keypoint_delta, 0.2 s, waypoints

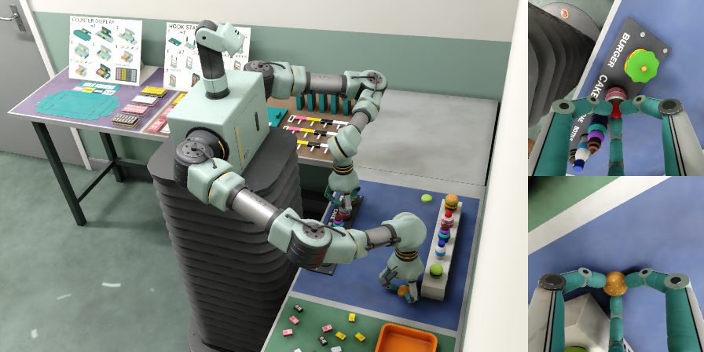R 247 1256 1009, 0 100 0, -22 0 98, 28, tips 0 -24 133, 19 11 133, -18 11 133. L 119 1214 1330, 0 100 0, 79 0 61, 13, tips 0 14 132, 11 -8 132, -14 -8 133. Base. Camera 1262, -7 62 78, 99 11 0

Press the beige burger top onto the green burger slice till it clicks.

R500501500497501514503500485t500523483i471484471m529482471 L499506501490500491510500507t500484487i479513480m523513479 B500500500
